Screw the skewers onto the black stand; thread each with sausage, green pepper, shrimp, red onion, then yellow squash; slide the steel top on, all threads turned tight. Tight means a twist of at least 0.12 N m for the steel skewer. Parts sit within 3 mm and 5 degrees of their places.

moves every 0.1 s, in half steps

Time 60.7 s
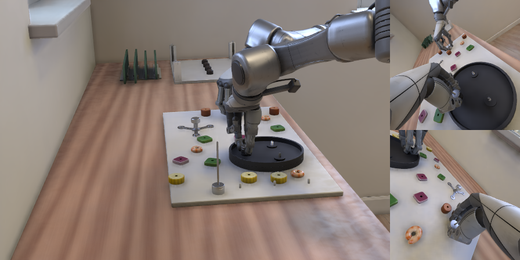C518 R525611614500600500411500454017t516533634i525565635m507566635r489546560e617567680 L526607534499600499518499402015t516465634i526434635m506433634r489453561e578528443

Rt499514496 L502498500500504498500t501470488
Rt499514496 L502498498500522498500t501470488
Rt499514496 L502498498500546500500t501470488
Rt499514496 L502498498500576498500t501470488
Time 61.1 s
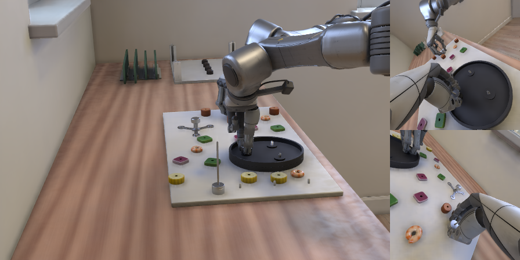C518 R525611614500600500411500454017t516532634i525565635m507566635r489546560e617568680 L526607534499600499496499400015t516465634i526434635m506433635r489453561e577533443

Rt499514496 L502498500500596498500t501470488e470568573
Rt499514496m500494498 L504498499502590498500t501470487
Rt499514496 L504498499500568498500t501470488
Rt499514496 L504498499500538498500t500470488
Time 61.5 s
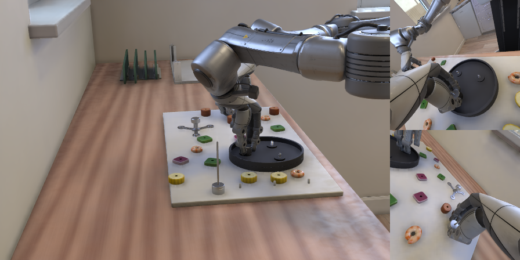C518 R525611614501600500411501454017t516533634i525565635m507566635r489546560e617567680 L526607535499600500443500418015t516465634i526434635m506433634r489453561e572544456

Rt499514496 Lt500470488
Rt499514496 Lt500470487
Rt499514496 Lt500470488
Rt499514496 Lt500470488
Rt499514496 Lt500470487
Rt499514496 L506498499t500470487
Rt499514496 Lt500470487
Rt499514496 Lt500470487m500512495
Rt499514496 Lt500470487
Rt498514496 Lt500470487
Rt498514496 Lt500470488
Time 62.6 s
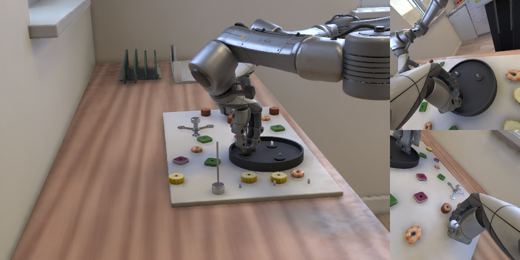C518 R525611614501600500411500454017t516533634i525565635m507566635r489546560e617567680 L526607535499600500441500419015t516465634i525434635m506433635r489453561e572544458

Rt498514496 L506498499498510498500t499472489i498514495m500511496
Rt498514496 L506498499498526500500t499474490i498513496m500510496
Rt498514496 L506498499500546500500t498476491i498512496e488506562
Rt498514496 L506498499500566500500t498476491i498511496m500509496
